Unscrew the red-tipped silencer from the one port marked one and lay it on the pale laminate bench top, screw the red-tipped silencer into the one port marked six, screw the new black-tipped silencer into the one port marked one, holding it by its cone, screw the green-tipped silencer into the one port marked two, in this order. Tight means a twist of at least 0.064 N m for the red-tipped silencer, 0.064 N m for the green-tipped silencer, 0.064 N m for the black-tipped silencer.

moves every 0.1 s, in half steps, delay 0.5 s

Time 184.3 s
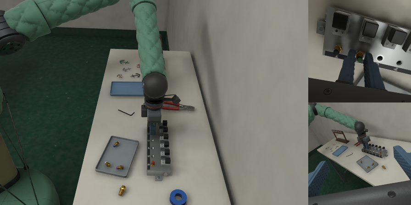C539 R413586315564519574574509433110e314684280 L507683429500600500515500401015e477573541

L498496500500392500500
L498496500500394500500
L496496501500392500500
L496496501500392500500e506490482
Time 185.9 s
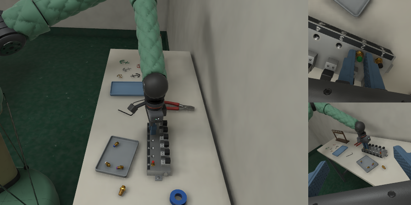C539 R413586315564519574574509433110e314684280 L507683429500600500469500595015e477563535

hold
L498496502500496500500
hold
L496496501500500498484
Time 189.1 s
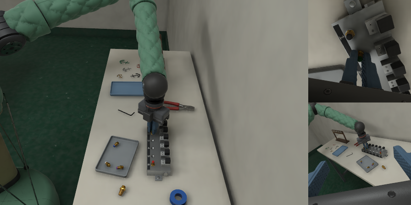C539 R413586315564519574574509433110e314684280 L506683429500600499575499433009e477572540

L498496502502604498500e508504490
L498496500500608500500
L498496500500606500500
L498496500500576498500
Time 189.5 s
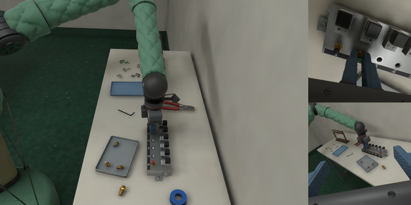C539 R413586315564519574574509433110e314684280 L506683429500600499504499400009e477573541

L498496500500536500500
L498496500500508500500
hold
L498496500500500500510
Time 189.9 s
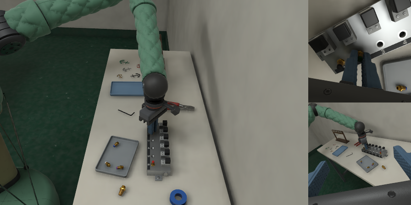C539 R413586315564519574574509433110e314684280 L506683430500600500431500428009e477575541

L498496500500500500507
hold
hold
hold
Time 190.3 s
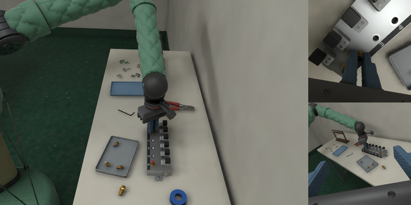C539 R413586315564519574574509433110e314684280 L507683430500600500415500448009e477575541

L497496503500490498500
L497496503500476498500
L498496500500458500500
L498496498500438500500
L496496501500418500500
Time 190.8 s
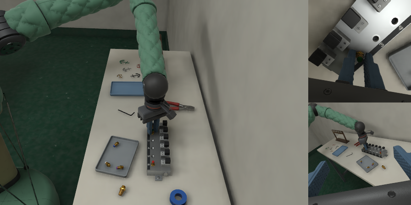C539 R413586315564519574574509433110e314684280 L507683429500600500415500448016e477575541

L496494501500404500500e507492484
L498494500500398500500
L498496502500394500500
L498496502500396500500
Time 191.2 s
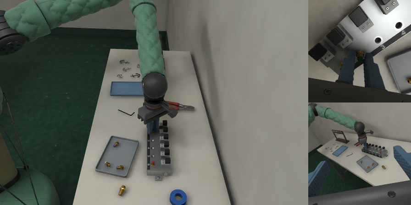C539 R413586315564519574574509433110e314684280 L507683430500600500425500433016e477575541

L496498501500396500500
L496496501500392500500e508492482
L496496501500394500500
L498496500500394500500
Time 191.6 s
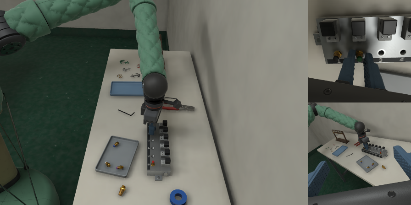C539 R413586315564519574574509433110e314684280 L507683429500600500486500401016e477574541

L498496500500396500500
L496496501498396500500
L496496501500396500500
L498496502500394500500
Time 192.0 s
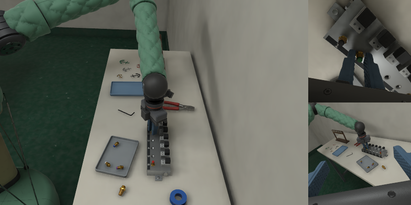C539 R413586315564519574574509433110e314684280 L507683429500600500562500421016e477572540

L498494500500392500500
L498496500500392500500
L496496501500394500500
L496496501500394500500e506492482
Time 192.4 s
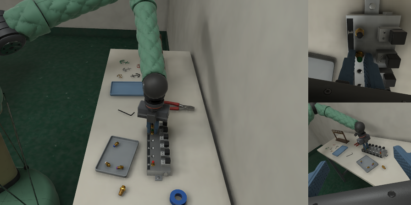C539 R413586315564519574574509433110e314684280 L507683429500600500599500489016e477570539

L498496500500392500500
L498496502500396500500
L498494500500394500500
L496496501498392500500
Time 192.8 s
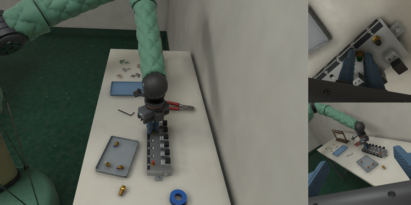C539 R413586315564519574574509433110e314684280 L507683429500600500576500565016e477567537

L496496501498394500500
L497496503500394500500
L498496500500394500500
L498496500500396500500
